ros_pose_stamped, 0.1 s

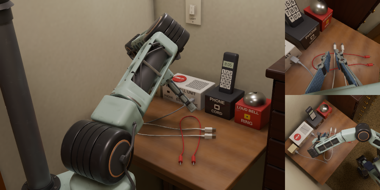R 488 372 87, 42 -53 -74, -43 -83 35, 18. Camera -122 -553 707, 37 81 -46, 89 -45 -7
pose: {position: {x: 0.4883, y: 0.3720, z: 0.0873}, orientation: {x: 0.918, y: -0.161, z: 0.271, w: 0.240}}
gripper: {position: 0.0180}

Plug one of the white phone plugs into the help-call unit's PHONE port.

pose: {position: {x: 0.4936, y: 0.3630, z: 0.0637}, orientation: {x: 0.904, y: -0.204, z: 0.250, w: 0.281}}
